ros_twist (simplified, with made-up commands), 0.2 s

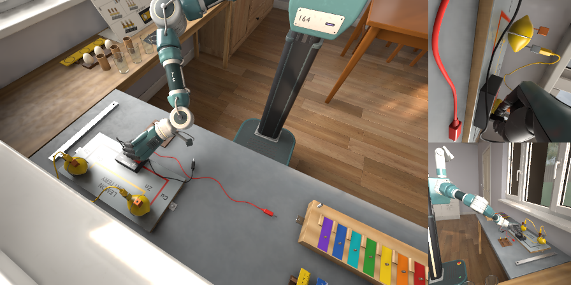R 633 -397 57, 19 -88 -42, 98 21 1, 0, tips 10 37 123, 16 57 126, 6 45 63, -10 43 56, -22 42 50. Base. Camera 829 16 636, -51 -24 -83, -44 90 1

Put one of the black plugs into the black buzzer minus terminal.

twist: {linear: {x: 0.012, y: 0.012, z: 0.028}, angular: {x: 0.02, y: -0.06, z: 0.00}}
gripper: {position: 0.000}
thumb: {thumb_x: -0.025, thumb_y: -0.101, thumb_z: 0.035}
index: {index_x: -0.019, index_y: 0.121, index_z: 0.050}
middle: {middle_x: 0.000, middle_y: 0.000, middle_z: 0.000}
ring: {ring_x: 0.000, ring_y: 0.000, ring_z: 0.000}
little: {little_x: 0.000, little_y: 0.000, little_z: 0.000}
cmd_vel: {linear: {x: -0.001, y: 0.000}, angular: {z: 0.00}}
